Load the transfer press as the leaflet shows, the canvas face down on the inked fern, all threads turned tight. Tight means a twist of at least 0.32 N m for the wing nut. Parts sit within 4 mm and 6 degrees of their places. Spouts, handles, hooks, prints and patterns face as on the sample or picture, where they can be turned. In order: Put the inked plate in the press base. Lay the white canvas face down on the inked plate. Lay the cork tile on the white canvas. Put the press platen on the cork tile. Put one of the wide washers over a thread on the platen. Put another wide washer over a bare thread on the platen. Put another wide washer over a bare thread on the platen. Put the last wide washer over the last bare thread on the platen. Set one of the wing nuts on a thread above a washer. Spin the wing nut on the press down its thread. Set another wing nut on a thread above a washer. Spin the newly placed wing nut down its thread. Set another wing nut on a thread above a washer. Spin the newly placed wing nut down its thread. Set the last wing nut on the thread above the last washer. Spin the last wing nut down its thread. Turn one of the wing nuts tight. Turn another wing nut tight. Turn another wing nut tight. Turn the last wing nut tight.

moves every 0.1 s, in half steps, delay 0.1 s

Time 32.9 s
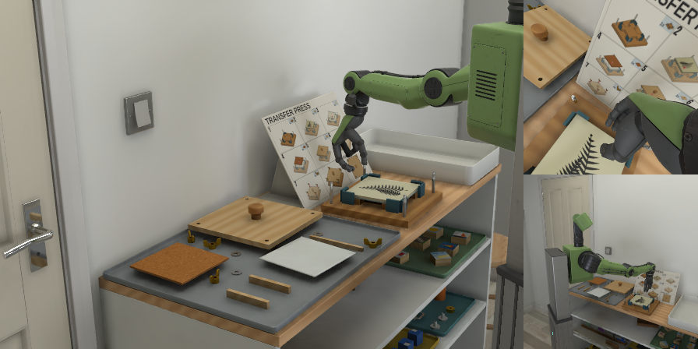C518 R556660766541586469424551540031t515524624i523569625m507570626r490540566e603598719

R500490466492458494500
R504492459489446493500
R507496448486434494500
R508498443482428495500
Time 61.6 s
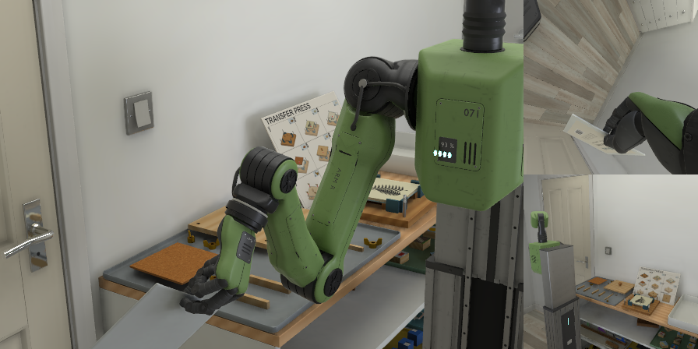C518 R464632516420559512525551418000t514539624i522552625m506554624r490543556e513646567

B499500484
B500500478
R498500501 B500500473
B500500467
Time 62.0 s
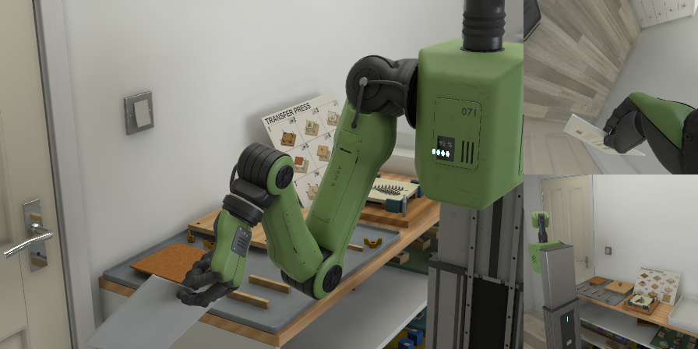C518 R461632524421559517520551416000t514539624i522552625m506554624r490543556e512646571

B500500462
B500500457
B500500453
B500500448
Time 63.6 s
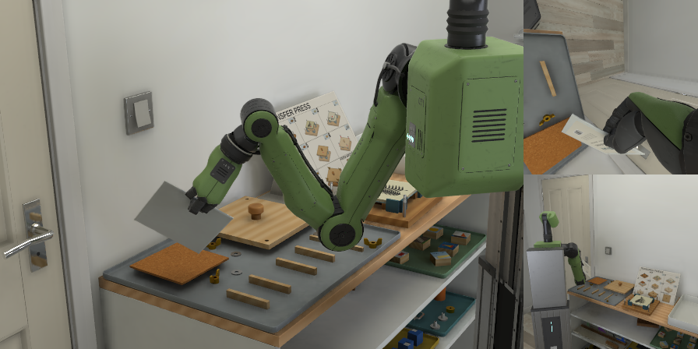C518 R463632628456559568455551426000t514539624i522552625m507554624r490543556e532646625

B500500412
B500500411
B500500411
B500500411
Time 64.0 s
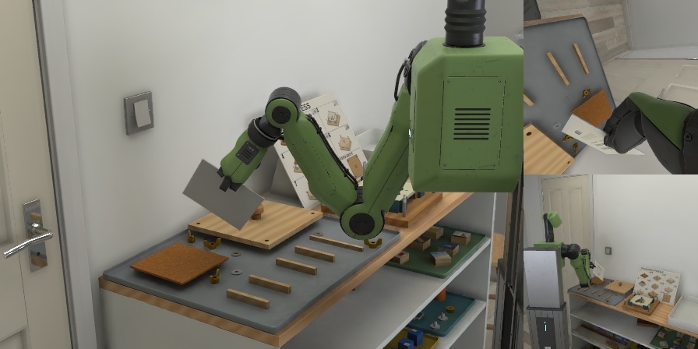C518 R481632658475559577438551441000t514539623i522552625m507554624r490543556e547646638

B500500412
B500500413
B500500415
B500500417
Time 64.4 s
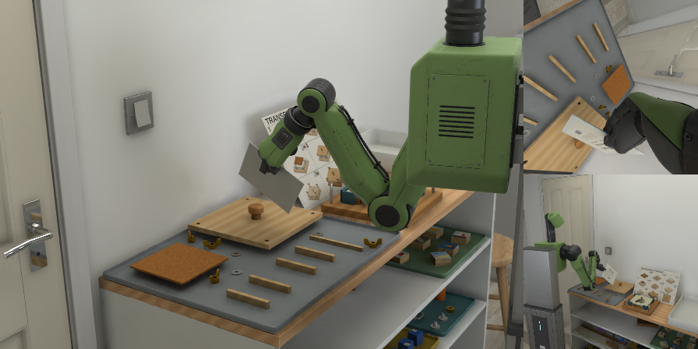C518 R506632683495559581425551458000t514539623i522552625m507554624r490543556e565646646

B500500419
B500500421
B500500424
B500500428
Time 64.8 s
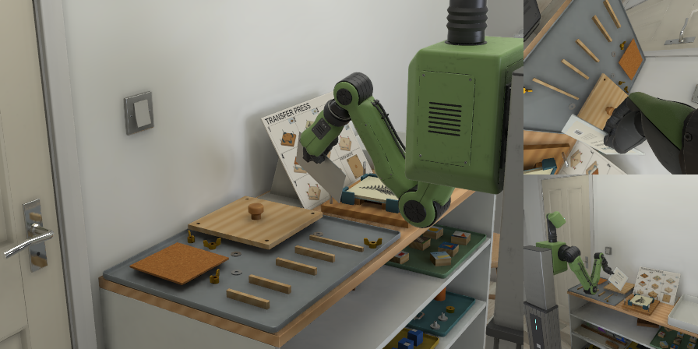C518 R534632699514559580417551477000t514539623i522552625m507554624r490543556e583646650

B500500431
B500500434
B500500438
B500500443
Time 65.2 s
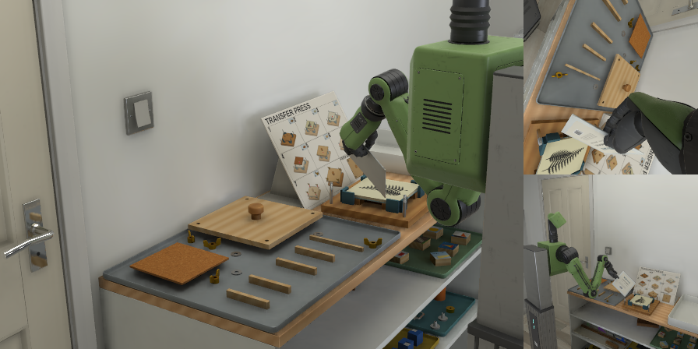C518 R559632707529559575414551494000t514539623i522552625m507554624r490543556e598646649

B500500448
B500500452
B500500457
Rt502517494i499491496 B500500462
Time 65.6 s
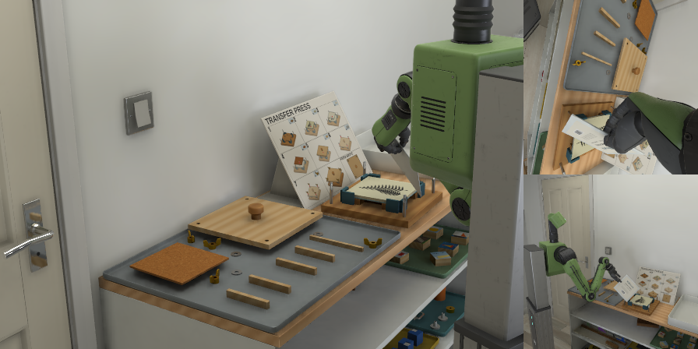C518 R579632710540559570414551506000t514539623i522552625m507554624r490543556e609646647

R498500501 B500500467
B500500472
B500500478
R500498500502498499500 B500500484
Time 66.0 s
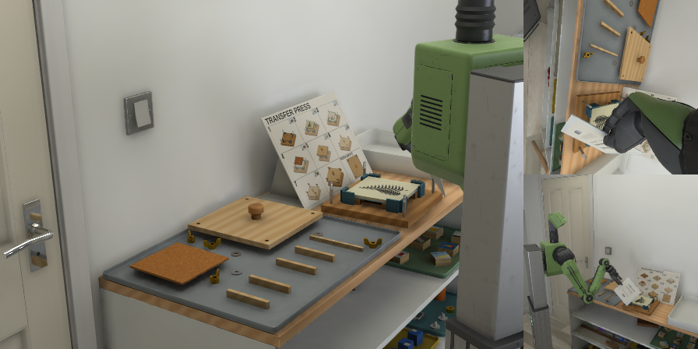C518 R590632711546559567415551513000t515539624i524552625m507554624r490543556e615646645

R498498501 B500500489
hold
hold
hold
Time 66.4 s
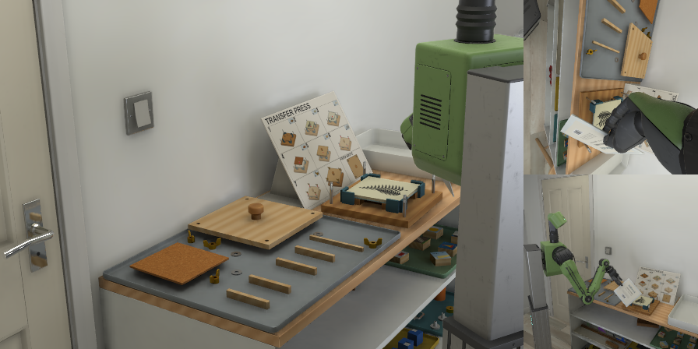C518 R593632711547558567415551515000t515539624i524552625m507554624r490543556e616646645

R494494514501502502500 B500500500
R489488531499504503500
R484486543496504501500t502517493
R480490550493502498500
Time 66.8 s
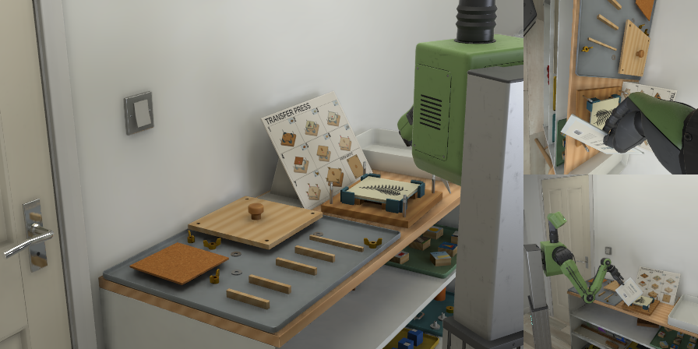C518 R591630716547560565415550516000t515539624i524552625m507554624r490543556e613643649

R475492556491500497500
R471492561488498495500
R467492563486494494500
R465492563485492492500
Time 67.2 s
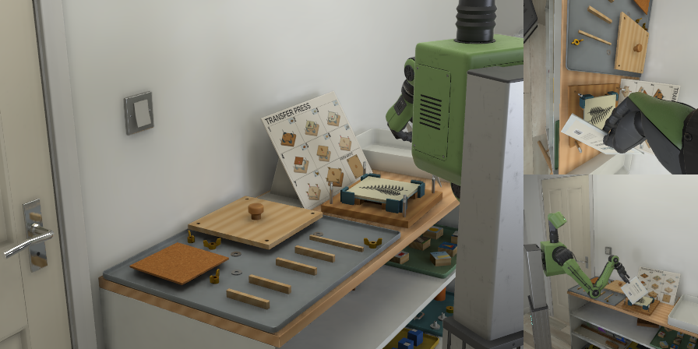C518 R585629729549564560417554510000t515540624i524552625m507554624r490543556e606635660

R466492559485492492500
R468492554482490491500
R469494547482488491500
R469496543482486491500
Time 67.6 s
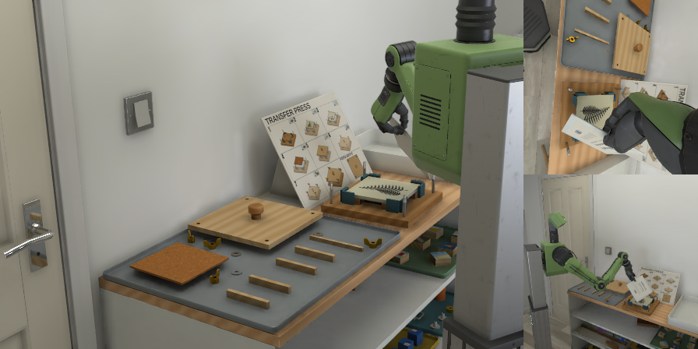C518 R579628741549568555420560496000t515540624i524552625m507554624r490543556e598624670

R472496538482484489500
R475496535480482489500
R477498528479480488500
R480500523479478488500
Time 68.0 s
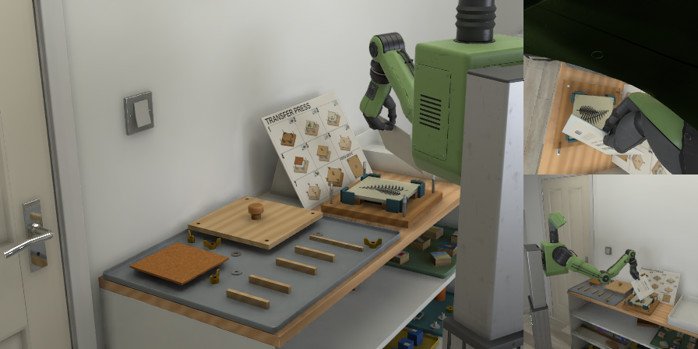C518 R573627748548572550427565477000t515540624i524552625m507554624r490543556e592612677

R484500517480476489500
R487502512480474489500
R489506505480472489500
R494510502480470489500
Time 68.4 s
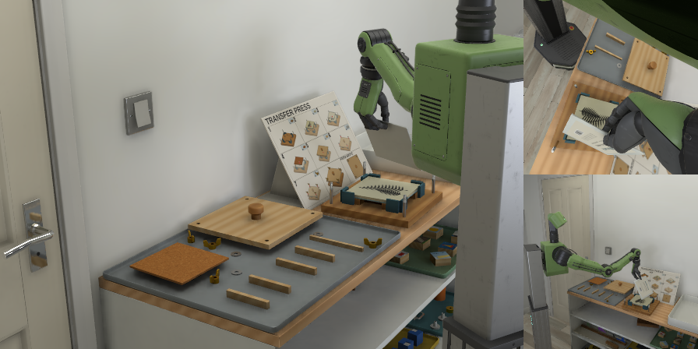C518 R570629751544576547441565451000t515540624i524552625m507554624r490543556e589601682

R497516499483472493500
R499520496487476493500t503517493i497490496m498492496
R503522495491480497500
R503520495493484498500
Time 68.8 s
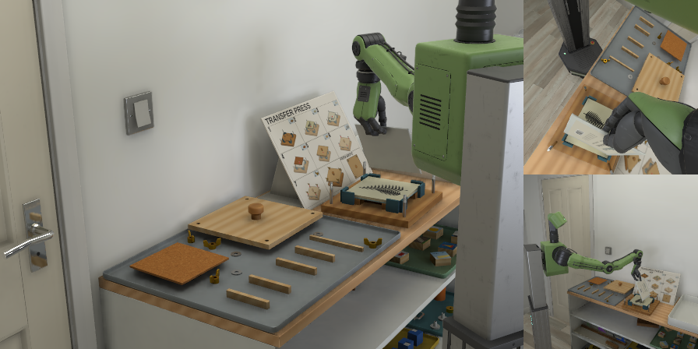C518 R570633750540579547452562438000t516540624i523553625m506554624r490543556e588597683

R503514497497490499500
hold
R502500499500500500500
hold
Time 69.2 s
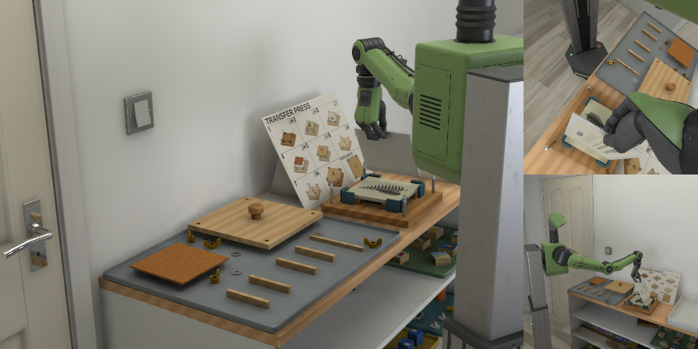C518 R570634750538579548455561435000t516540623i523553625m506554624r490543556e588598682

hold
hold
hold
hold
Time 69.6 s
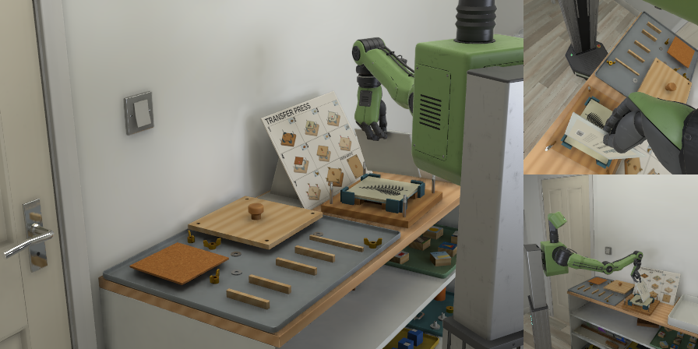C518 R570634750538579548455561435000t516540623i523553625m506554624r490543556e588598683

R502498499
hold
hold
Rt501517493i498488495
hold
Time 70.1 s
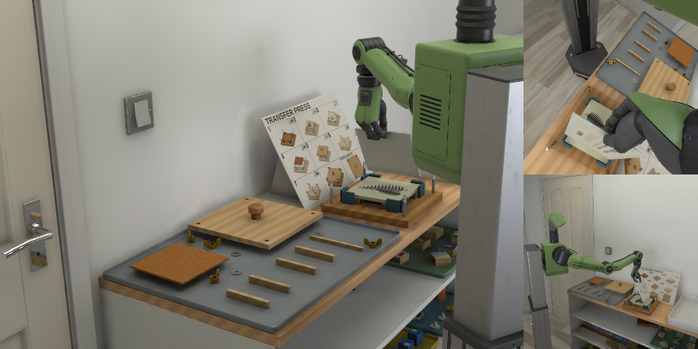C518 R571634750538579548455561435000t516540623i523553625m506554624r490543556e588598683

hold
hold
hold
hold
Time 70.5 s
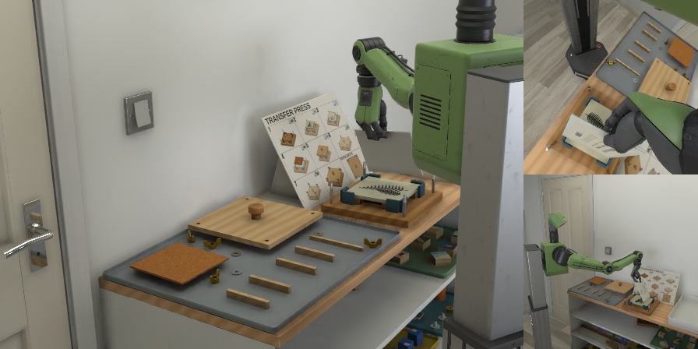C518 R571634750538579548455561435000t515540624i524552625m506554625r490543556e588598683

hold
R501506502504500501500
R504510505509502503500
R504514507511502503500
R504512507511502503500
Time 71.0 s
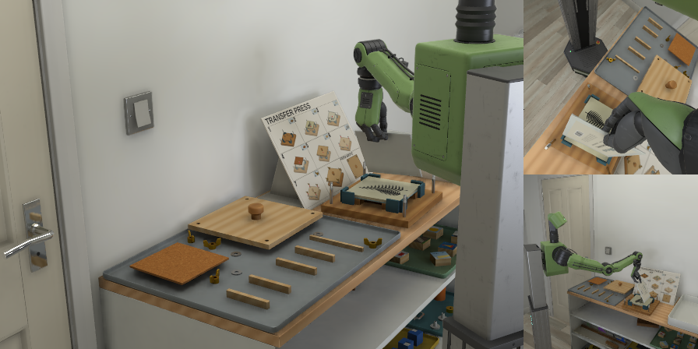C518 R571636751538577551454564438000t515540624i524552625m506554625r490543556e589602681

R504514505511500503500
R504514505509500501500
R503516501504500501500
R502520499
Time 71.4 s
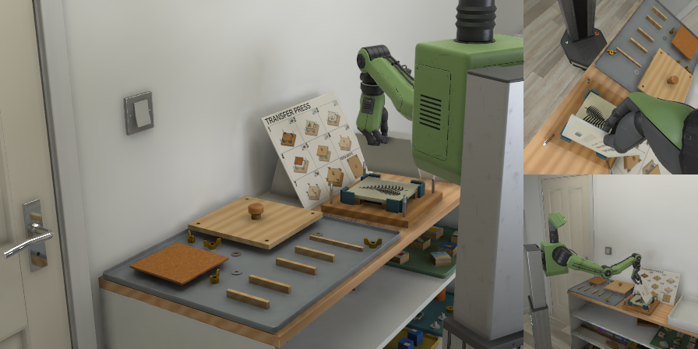C518 R572639752536575556452566442000t515540624i524552625m506554625r490543556e590606680

R501524497502500499500
R499520498
R500512500
R500504500
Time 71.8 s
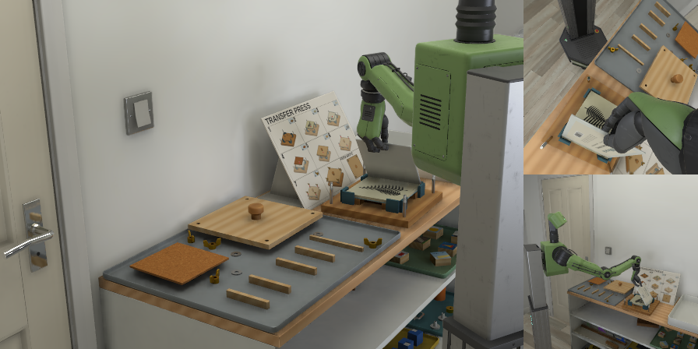C518 R572643752536574556452567443000t515540624i524552625m506554625r490543556e591608679

Rt502517493i496488494
hold
R499500498500500500500t502513495i498491496m500494497
R496500495t501504499i500497499m500498499
R493502492498498501500t500499500i501501500m500501500
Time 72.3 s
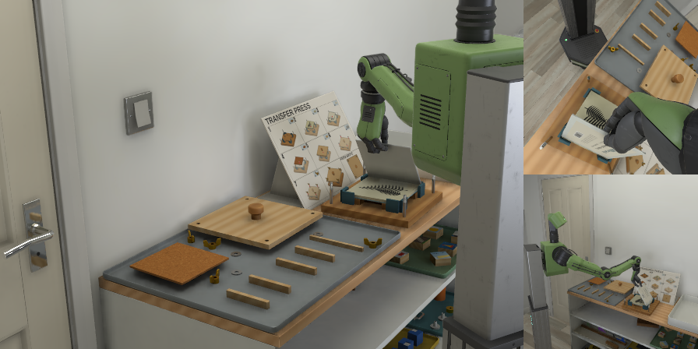C518 R572644752536574556452567443000t515539624i523552625m506554625r490543556e591609678

R489508485493494498500t500498500i501502500m500502500
R483514480486488496500t500497500i501503500m500503500
R480518475487490498500t500496500i500504500m500504500
R478522471491494499500t500494500i500508500m500506500r500498504
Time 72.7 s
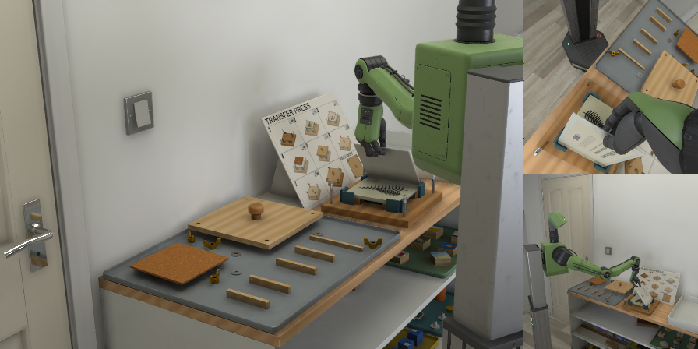C518 R569646748534577553457563436005t515536624i524556625m506557625r490543556e588608678

R483532472m500505500r500497506
R487536477498500501500t500496500r500498507
R488542481m500502500r500499505
R489542485501500502500r500500504
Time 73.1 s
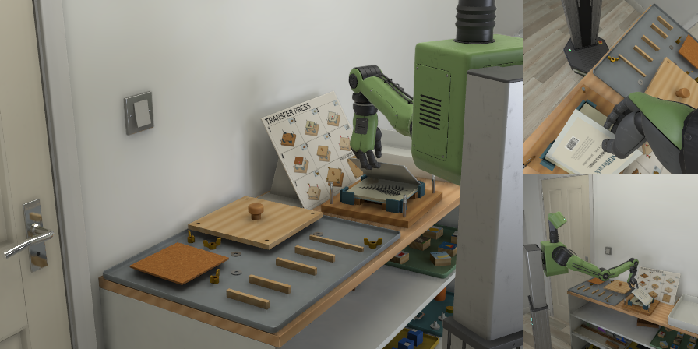C518 R565653743534579551458561433017t515531624i524563625m506563625r490540563e587613674

R492544488
R493544490500500500500i499500500
R496540493498500501500
R496534495
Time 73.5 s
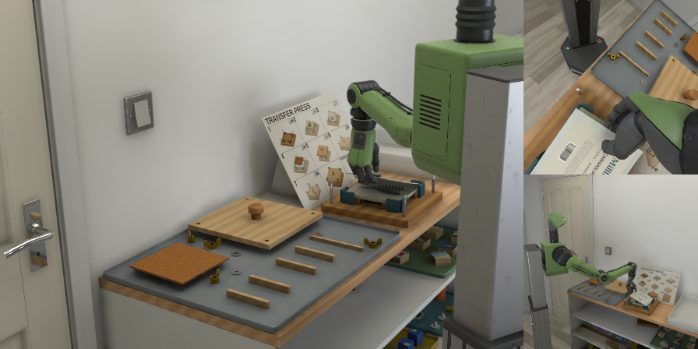C518 R564662740533579551457561433019t515530624i524563625m506564625r490540566e587617672

R497526497
R496522495
R496520495
R496520493
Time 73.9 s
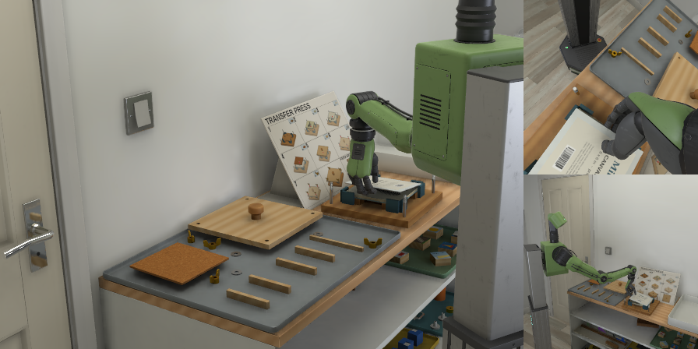C518 R563668740533580551457560433019t515530624i523563625m506564625r490540566e587618671

R495520491
R493518490
R490508486498500501500
R490498486
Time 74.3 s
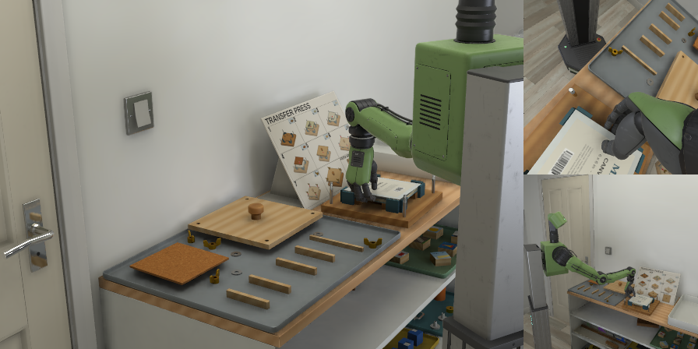C518 R562672738532580550457560433019t515530624i523563625m506564625r490540566e587620669

R493488492
R499486498500500500500
R504488507
R508496512502500499500
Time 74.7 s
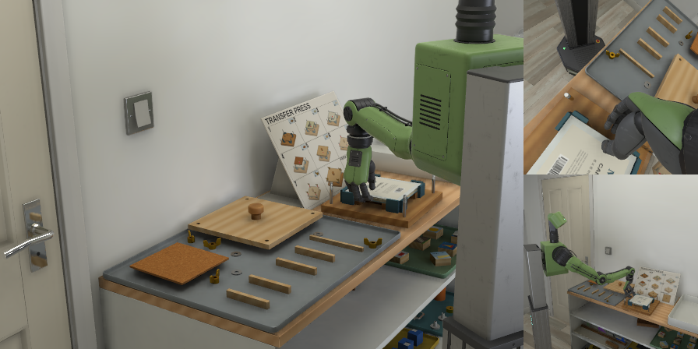C518 R561670736532581550456559432019t515530624i523563625m506564625r490540566e587620669

R509500514
R508500512
hold
R501496502500500500500
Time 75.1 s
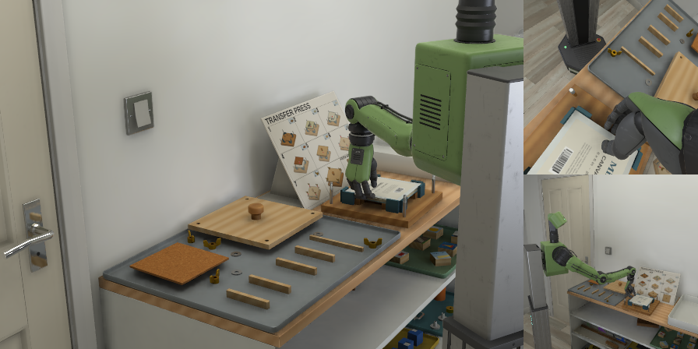C518 R563669739533580551457560433019t515530624i523563625m506564625r490540566e587618671

R494482494
R490466488498500501500
R491458486
R495458489
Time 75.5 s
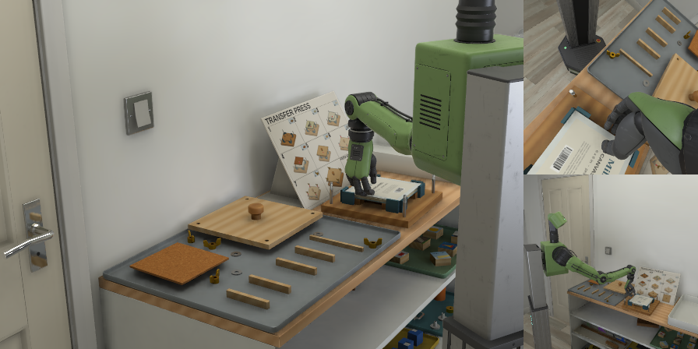C518 R562665738532580550457560432019t515530624i523563625m506564625r490540566e586618670

R498474494
R500490500
hold
hold
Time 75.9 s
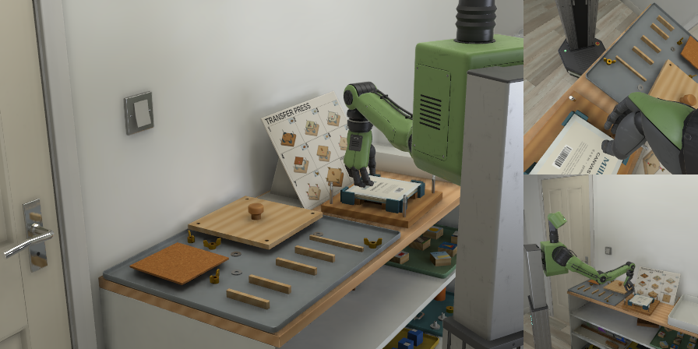C518 R561660737532581550456559432019t515530624i523563625m506564625r490540566e586618670

R500500500500500500500
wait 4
R496494499501514502500t500497500i500503500m500503500
R489488499503532501500
R487486498503550503500
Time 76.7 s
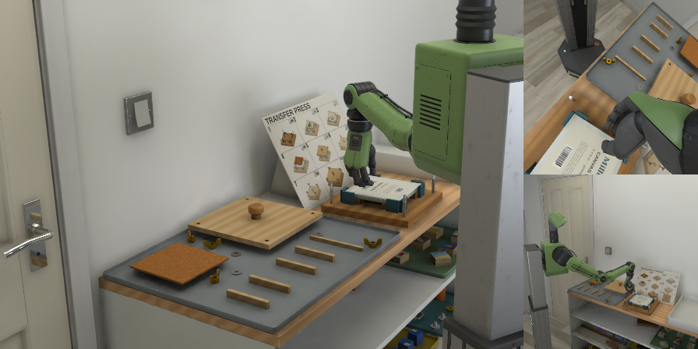C518 R561659737535580548452559436022t515529624i523565625m506565625r490540566e585617670

R489488493503562503500
R491488490501574502500
R490488488499582503500
R490488488501584504500
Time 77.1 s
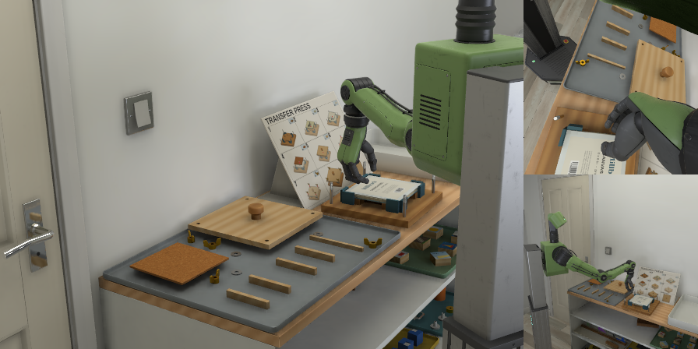C518 R559657735552581527426559466024t515527624i523566625m506567625r490540566e584614672

R490490486501586504500
R490490488499586503500
R491490490499586503500
R489490493499586503500
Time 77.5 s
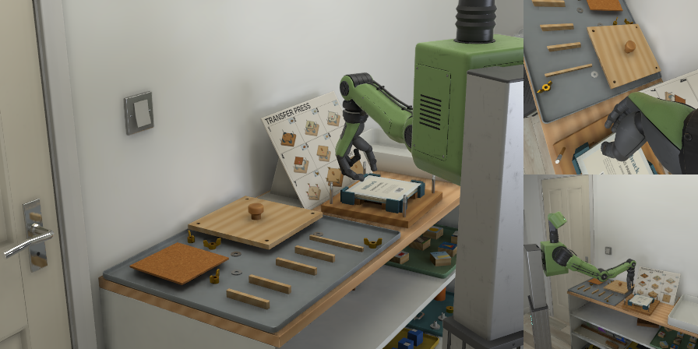C518 R557655731557582492419557516024t515527624i523566625m506567625r490540566e584613672

R489492493499586503500
R488492495496586501500
R489494497496586501500
R489494499496584501500
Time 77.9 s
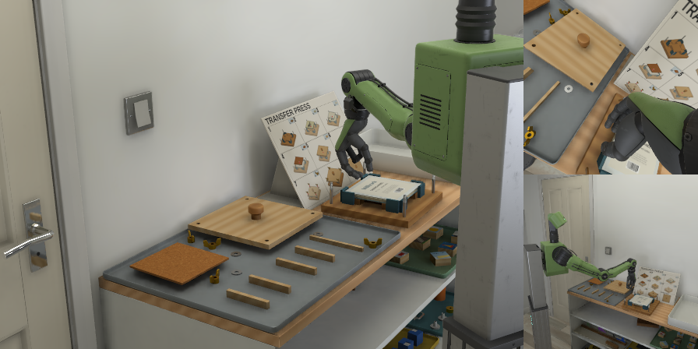C518 R554653728540582459443557559024t515527624i523566625m506567625r490540566e585612673

R491496499496584501500
R490494501496584499500
R490494501496584499500
R492496500496576499500
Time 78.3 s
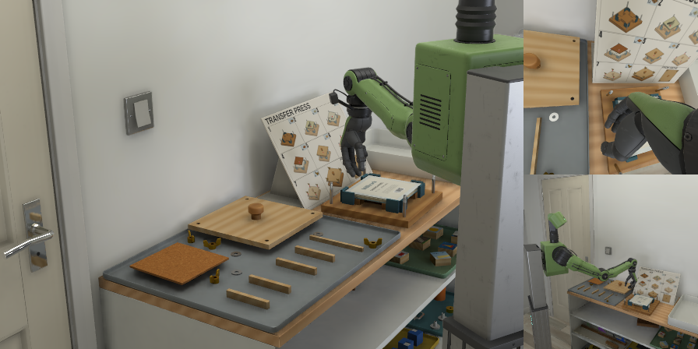C518 R551652728508581442488559580024t515527624i523566625m506567625r490540566e585613674

R494498500497566499500
R497498497497550499500
R499496496497534497500
R499498496497518499500
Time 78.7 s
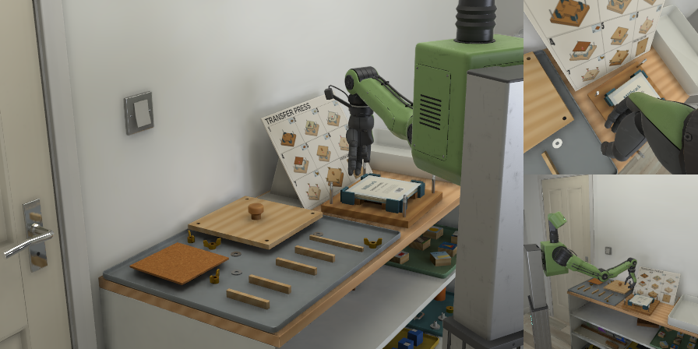C518 R549651727482579442525561575024t515527624i523566625m506567625r490540566e586614673

hold
hold
R500500500500500500500
hold
B500500506
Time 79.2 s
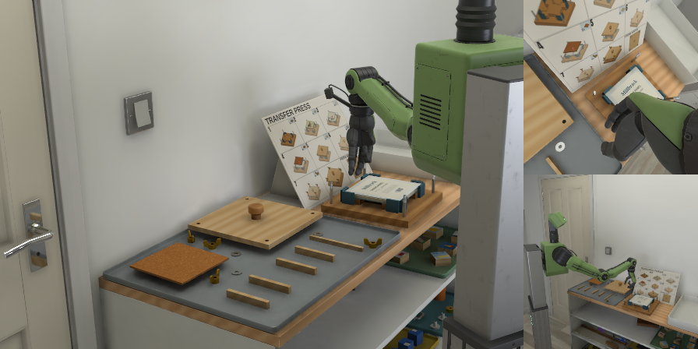C518 R549651727480579442527561574024t515527624i523566625m506567625r490540566e586614673

B500500517
B500500531
R496500499 B500500544
B500500554
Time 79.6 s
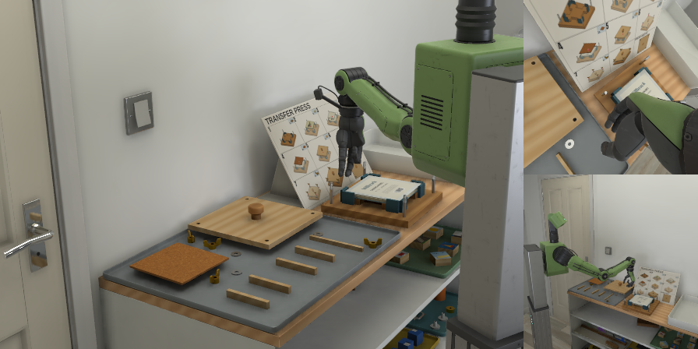C518 R537651723485579441521561576024t515527624i523566625m506567625r490540566e578614672

B500500563
R498498501 B500500569
B500500575
R497500499 B500500578
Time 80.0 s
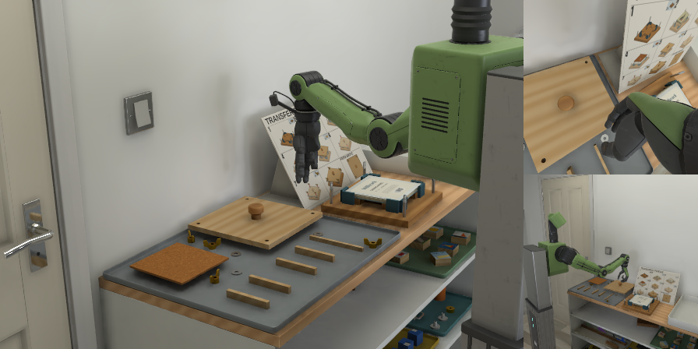C518 R508651710497579439505561579024t515527624i523566625m506567625r490540566e558614668

B500500580
B500500578
B500500575
B500500569
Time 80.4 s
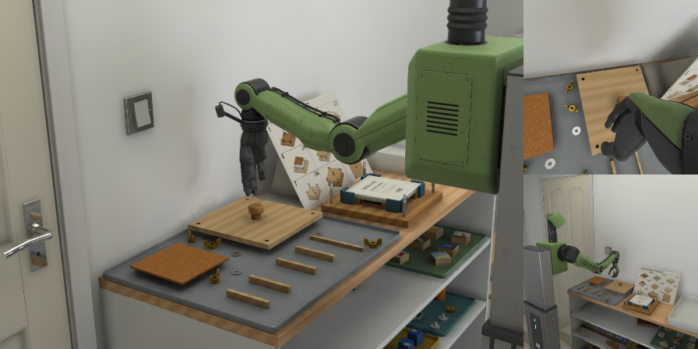C518 R478651688511579440487561578024t515527624i523566625m506567625r490540566e537614659

B500500562
R502500499 B500500552
B500500542
R503498501 B500500530
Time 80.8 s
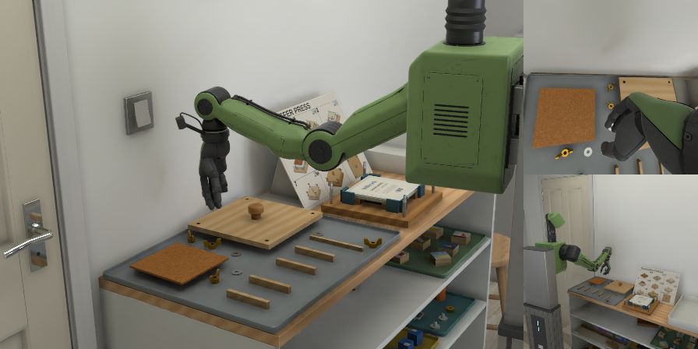C518 R462651669521579442475561575024t515527624i523566625m506567625r490540566e525614650

B500500518
R501500502
R501500502
hold
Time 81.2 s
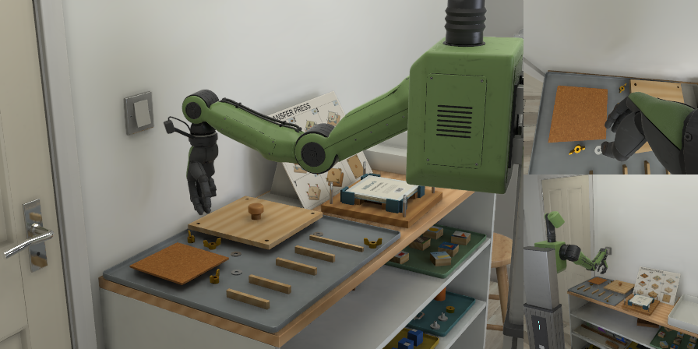C518 R459651665523579443473561574024t515527624i523566625m506567625r490540566e522614648

hold
hold
R497502505500514500500
R497506511503532501500
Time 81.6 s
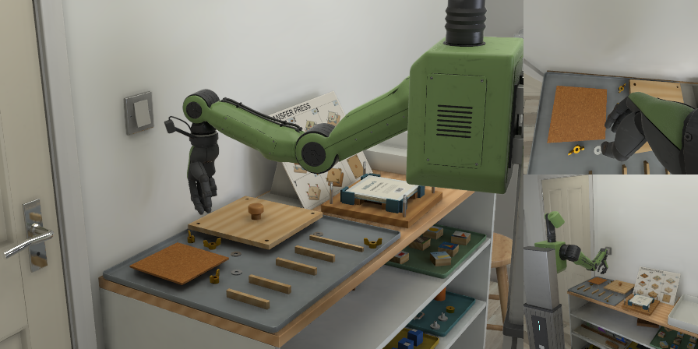C518 R459651666521579443475561575024t515527624i523566625m506567625r490540566e522614648

R497518518503550501500
R496532520503562501500
R495550518503574501500
R496562516503580501500
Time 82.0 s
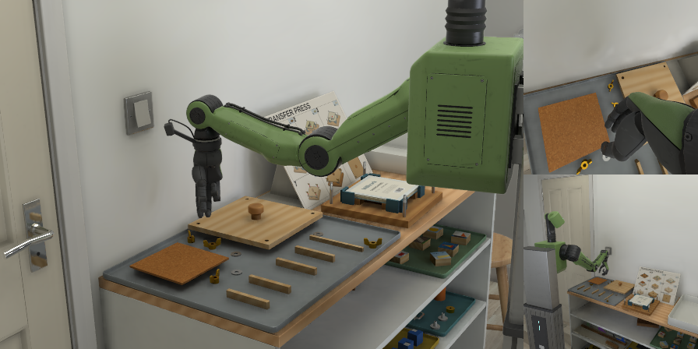C518 R457657669494581441509559580024t515527624i523566625m506567625r490540566e525617649

R500566513501574502500
R500558513500564500500
R498542515500548500500
R497524518502532499500
